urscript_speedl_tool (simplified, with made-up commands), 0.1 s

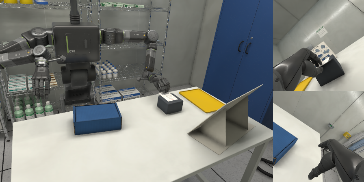R -414 480 871, 8 97 -25, 28 -26 -93, 96, tips 15 -12 123, 21 101 126, 4 106 126, -13 107 122, -28 101 104. L 215 576 1167, 39 58 -72, -27 82 51, 5, tips 16 -36 125, 21 -56 126, 4 -56 126, -12 -56 122, -28 -59 110. Base. Camera 658, 3 45 89, 100 -6 0

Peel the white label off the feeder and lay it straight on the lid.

right: speedl(in_tool([0.000, 0.000, 0.000, 0.00, 0.00, 0.00]), a=5)
right: rq_move(0)
right: set_thumb([0.000, 0.000, 0.000])
right: set_index([0.000, 0.000, 0.000])
right: set_middle([0.000, 0.000, 0.000])
right: set_ring([0.000, 0.000, 0.000])
right: set_little([0.000, 0.000, 0.000])
left: speedl(in_tool([0.000, 0.000, 0.000, 0.00, 0.00, 0.00]), a=5)
left: rq_move(255)
left: set_thumb([-0.005, -0.015, 0.000])
left: set_index([0.000, 0.013, 0.001])
left: set_middle([0.000, 0.010, 0.000])
left: set_ring([0.000, 0.010, 0.000])
left: set_little([-0.002, 0.014, 0.000])
set_base([0.000, 0.000, 0.00])
